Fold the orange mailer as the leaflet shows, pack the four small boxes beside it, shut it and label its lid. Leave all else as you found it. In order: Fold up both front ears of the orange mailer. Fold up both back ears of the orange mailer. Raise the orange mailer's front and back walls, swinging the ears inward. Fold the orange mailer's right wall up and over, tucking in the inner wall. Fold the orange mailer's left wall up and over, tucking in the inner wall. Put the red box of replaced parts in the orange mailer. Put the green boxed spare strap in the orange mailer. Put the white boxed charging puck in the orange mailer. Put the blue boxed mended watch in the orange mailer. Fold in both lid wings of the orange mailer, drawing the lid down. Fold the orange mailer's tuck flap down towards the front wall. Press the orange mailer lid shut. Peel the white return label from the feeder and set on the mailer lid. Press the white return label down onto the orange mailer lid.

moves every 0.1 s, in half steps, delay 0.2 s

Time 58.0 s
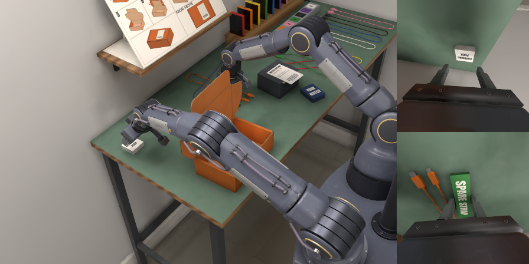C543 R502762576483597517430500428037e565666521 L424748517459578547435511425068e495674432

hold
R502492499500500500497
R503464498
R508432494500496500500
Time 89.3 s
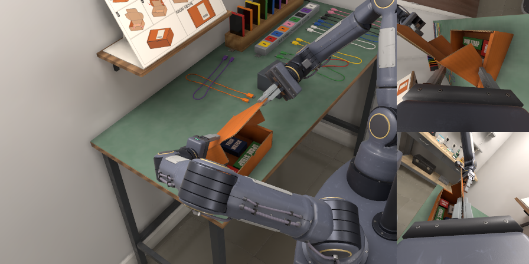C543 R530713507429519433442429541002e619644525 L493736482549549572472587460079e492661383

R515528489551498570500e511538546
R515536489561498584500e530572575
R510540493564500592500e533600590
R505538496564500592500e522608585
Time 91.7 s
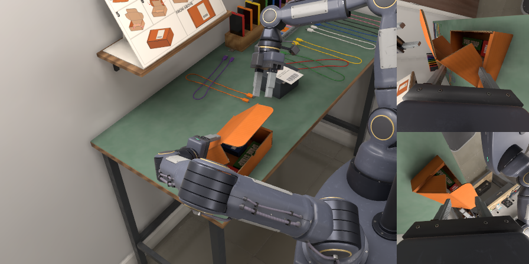C543 R529710509484581443550457425065e611642522 L493736482549550572471587460078e492661383

R433512432566454499500
R448520442543470498500
R464522454526484498500
R485516479510494500500
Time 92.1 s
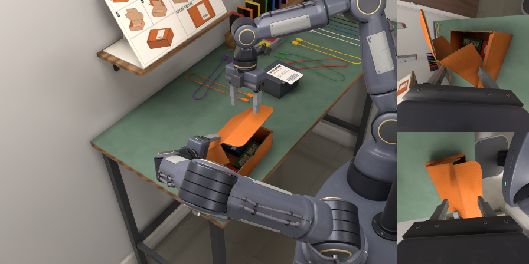C543 R516711497499599488576493436070e593641514 L493736482549550572471587460078e492661383

R497506492
R503500500
hold
hold
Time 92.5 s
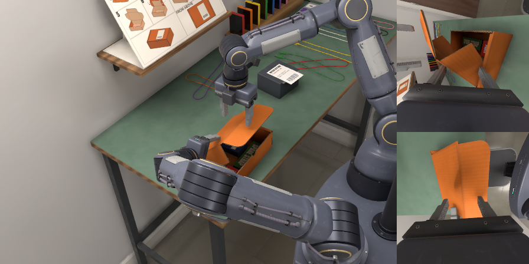C543 R510714490500600500581500442070e585642510 L493736482549550572471587460078e492661383

hold
R503498500
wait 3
R509520496500500500505
R515542494
R512550496502500503500
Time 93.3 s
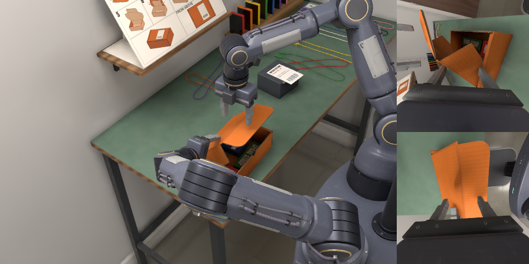C543 R511714491500600500581500442070e586642510 L493736482549550572471587460078e492661383

R506544498506500508500
R500538500509500513495
R497536502511498515486
R492536506
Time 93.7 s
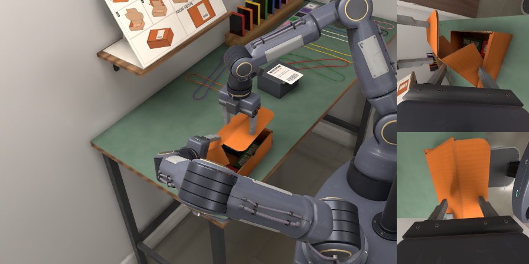C543 R512722490498600501581503441075e586642510 L493736482549550572471587460078e492661383

R491532509504500505478
R493528508509502513500
R496522505518500524493
R501522502521500529500
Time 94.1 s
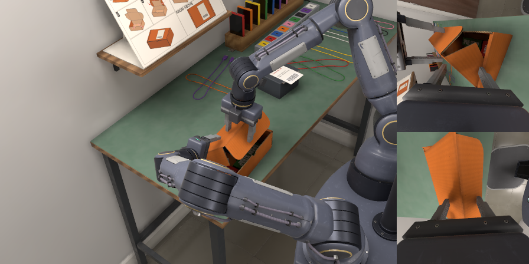C543 R511730490491599507581511442054e586642509 L493736482549550571471587460078e492661383

R504522499521500529500
R506526498520500527500
R509528496520500527500
R509530496519502526500
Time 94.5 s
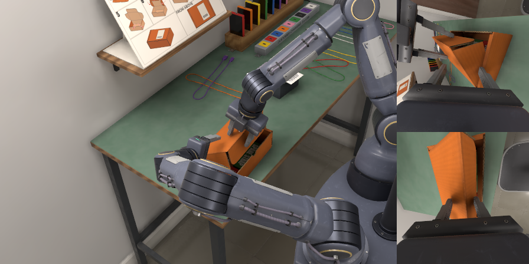C543 R511734490475595518577531445052e588639505 L493736482549550571471587460078e492661383

R509528496515500521506
R511520495502500503500
R512512493489500485519
R516510491479500471500
